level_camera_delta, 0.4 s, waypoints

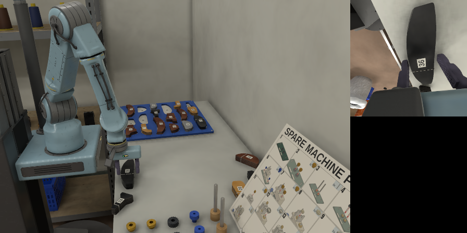R -209 562 909, 0 100 0, 99 0 11, 54. Base. Camera 1367, -1 37 93, 100 3 0

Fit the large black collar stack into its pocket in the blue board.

R500500500500500500482 B500500500
